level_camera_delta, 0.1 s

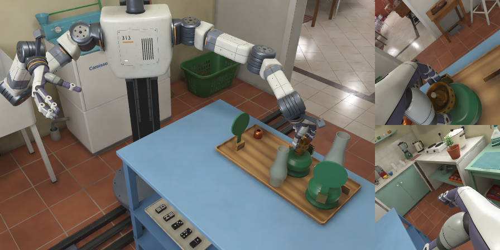R -357 530 847, 85 47 -25, -30 4 -95, 96, tips 15 -12 123, 21 106 124, 4 106 125, -13 107 122, -28 104 102. L 420 774 949, 0 100 -1, -76 0 -65, 64, tips 15 -7 124, 24 -87 125, 6 -87 125, -10 -40 66, -21 -39 59. Base. Camera 1729, 0 59 81, 100 0 0

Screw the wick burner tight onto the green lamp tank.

R500500500500500500500 L499500501501487500501t500500500i500500500m500499500r500500500l499500500 B500500500
